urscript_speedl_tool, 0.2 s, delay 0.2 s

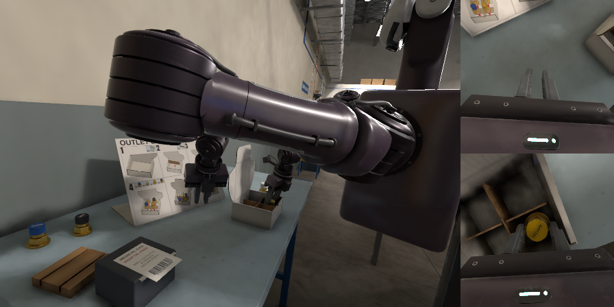R 186 340 870, -19 96 19, 70 0 71, 42. L -64 259 649, -14 87 47, 96 0 28, 16. Base. Camera 391, 1 18 98, 100 -8 0

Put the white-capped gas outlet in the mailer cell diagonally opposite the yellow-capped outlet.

speedl(in_tool([0.086, 0.044, -0.174, 0.07, 0.12, -0.07]), a=5) # right
rq_move(120) # right
speedl(in_tool([-0.001, -0.002, 0.000, 0.00, 0.00, 0.00]), a=5) # left
rq_move(217) # left
set_base([0.000, 0.000, 0.00])
